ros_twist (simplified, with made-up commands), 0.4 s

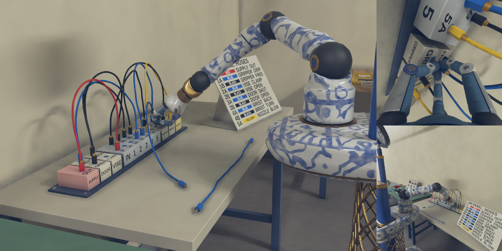R 691 -274 82, 75 -8 -66, 65 -8 75, 4, tips 0 -7 143, 11 2 144, -11 2 144. Base. Camera 110 1279 530, 27 -92 -27, -96 -27 -3

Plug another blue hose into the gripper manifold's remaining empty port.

twist: {linear: {x: -0.007, y: 0.000, z: -0.010}, angular: {x: 0.00, y: 0.00, z: 0.00}}
gripper: {position: 0.007}
thumb: {thumb_x: 0.000, thumb_y: 0.000, thumb_z: 0.000}
index: {index_x: 0.000, index_y: 0.000, index_z: 0.000}
middle: {middle_x: 0.000, middle_y: 0.000, middle_z: 0.000}
cmd_vel: {linear: {x: 0.000, y: 0.000}, angular: {z: 0.000}}
